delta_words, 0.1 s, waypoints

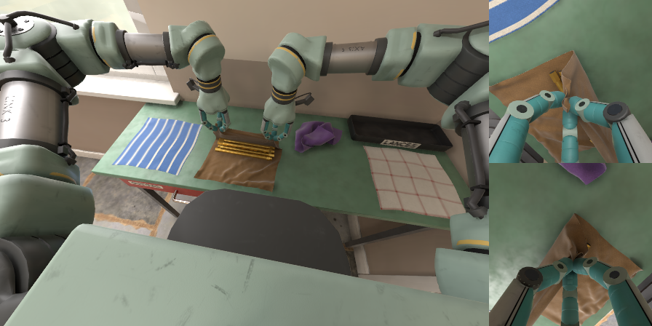R 99 400 380, 1 100 7, -16 7 -98, 1, tips 0 -5 148, 6 7 147, -10 5 148. L -86 391 414, 1 100 7, 16 -7 98, 4, tips 0 4 144, 12 -8 148, -11 -7 147. Base. Head 10 56. Camera 1245, 0 83 56, 100 0 0

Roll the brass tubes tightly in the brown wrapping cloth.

R right 1 down 8 near 11 tipaway 1 tipright 1 open 46t500532476i465477464m539478464 L left 4 down 8 near 11 tipaway 1 close 4t500497498i497503499m502502499 B501500500 E498500
